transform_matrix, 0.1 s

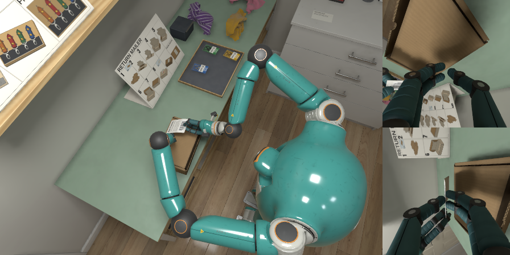R 525 -54 1018, 88 8 -46, -46 -5 -89, 0, tips 0 -10 145, 12 6 146, -12 5 146. L 587 47 993, 22 -32 -92, 70 71 -8, 4, tips 0 11 145, 12 -10 146, -12 -10 146. Base. Camera 239 362 2032, 24 -37 -90, -90 -44 -5
right matrix: 0.092 -0.462 0.882 0.525 -0.996 -0.049 0.078 -0.054 0.007 -0.886 -0.464 1.018; gripper: 0.000; thumb: 0.000 -0.010 0.145; index: 0.012 0.006 0.146; middle: -0.012 0.005 0.146
left matrix: -0.680 0.701 0.217 0.587 0.628 0.709 -0.321 0.047 -0.379 -0.081 -0.922 0.993; gripper: 0.004; thumb: 0.000 0.011 0.145; index: 0.012 -0.010 0.146; middle: -0.012 -0.010 0.146
base: 0.000 0.000 0.000

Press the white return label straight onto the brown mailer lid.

right matrix: 0.095 -0.495 0.864 0.520 -0.995 -0.054 0.078 -0.030 0.008 -0.867 -0.498 0.997; thumb: 0.000 -0.009 0.144; middle: -0.012 0.003 0.146
left matrix: -0.680 0.701 0.217 0.587 0.628 0.709 -0.321 0.047 -0.379 -0.082 -0.922 0.993; middle: -0.012 -0.010 0.147
